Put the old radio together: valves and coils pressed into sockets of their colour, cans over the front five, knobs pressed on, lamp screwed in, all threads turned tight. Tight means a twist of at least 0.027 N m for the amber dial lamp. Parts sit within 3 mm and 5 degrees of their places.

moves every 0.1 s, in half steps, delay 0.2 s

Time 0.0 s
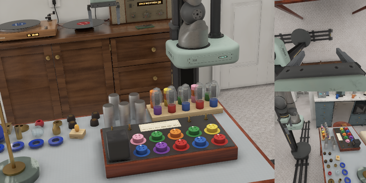C523 R457595666500600500401500484110e537501690

hold
B500497500
B500489500
B500477500
B500465500
B500456500
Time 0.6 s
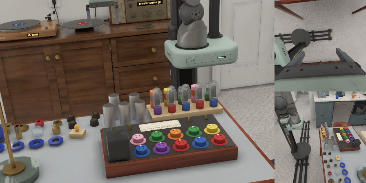C523 R455595665500600500401500484110e535501690

B500448500
B500442500
B500438500
B500436500
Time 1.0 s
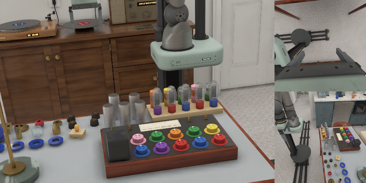C523 R434595662500600500401500484110e517501687

B500435500
B500438500
B500442500
B500447500
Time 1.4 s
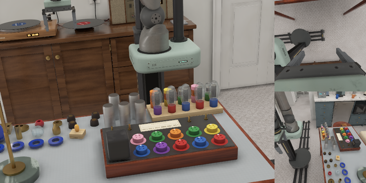C523 R406595658500600500401500484110e489501682

B501455500
B501464500
B499474500
B499486500
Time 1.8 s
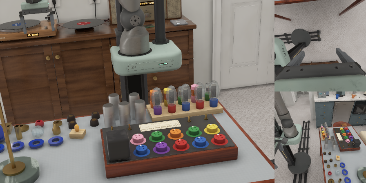C523 R384595654500600500401500484110e466501678

hold
hold
hold
hold
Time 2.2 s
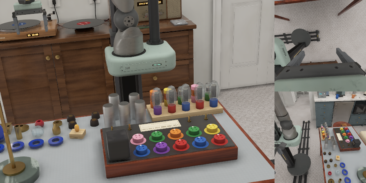C523 R379595653500600500401500484110e458501677

hold
hold
R510476495
R523458486500498500495
R548472469496492498500
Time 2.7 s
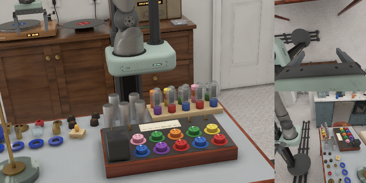C523 R379595653500600500401500485110e458501678

R570500455492484495493
R582514446492482495500
R589520442492482493495
R591522443492482493500
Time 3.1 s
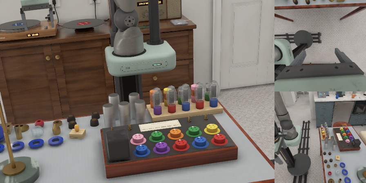C523 R391591645502600496403501476101e467499679

R588522444492482493496
R590520445492482493500
R589520442492484495496
R591522443492484495500
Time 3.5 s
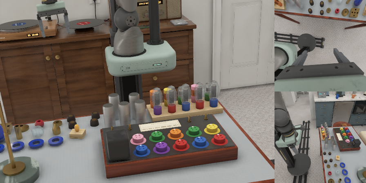C523 R411595633507599492407504463092e475498680

R590522445492482493495
R588520444492482493500
R589520442492482493496
R590520445492482493500
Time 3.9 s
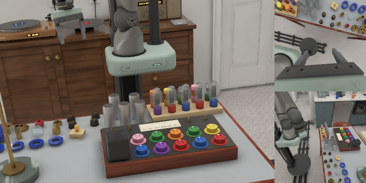C523 R431600620512598488413505451083e481498682

R590522445490484495496
R590522445490484495500
R591520443492482493495
R589520442492482493500
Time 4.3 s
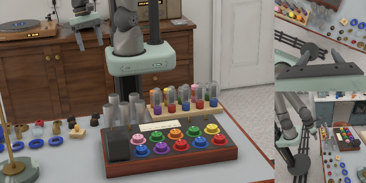C523 R451605608518597484420504440075e482498681

R589520442492482493496
R590520445492482493500
R590520445492484495496
R590520445490484495500
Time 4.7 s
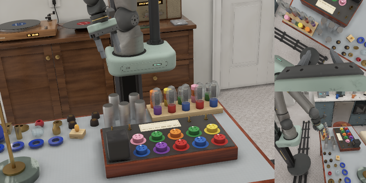C523 R471609595525595482430505429066e478498676

R591520443490482493495e468512445
R589520442492482493500
R586522444492484493496
R582530450492484495500
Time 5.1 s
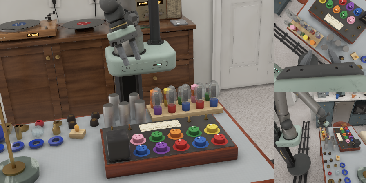C523 R491614583531593480440503420057e473500665

R567538457492484495500
R544546471
R521548486
R508536495498500500500
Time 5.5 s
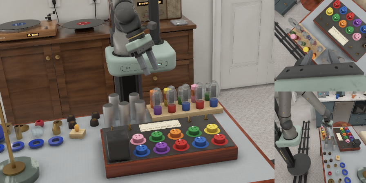C523 R508621573536591480450501413053e467505650

R500520498
R498508500
R498502500
hold
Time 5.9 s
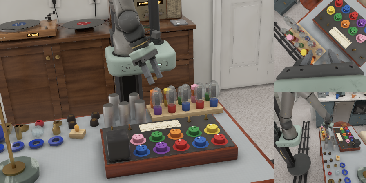C523 R509628572536591479450500413053e466509642

hold
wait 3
R504516504
R507532509
R508544507
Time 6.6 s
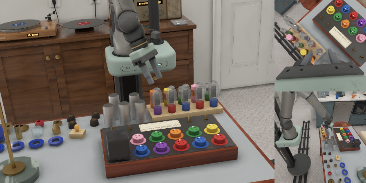C523 R509628572536591479450500414053e465509642

R506550506
R502554502
R502552500
R500546500
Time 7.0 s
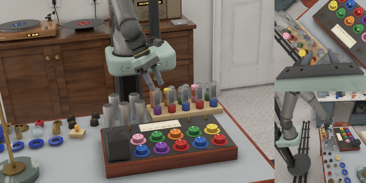C523 R511637573536591479450500413053e464513635

R500538500
R500522500
hold
hold
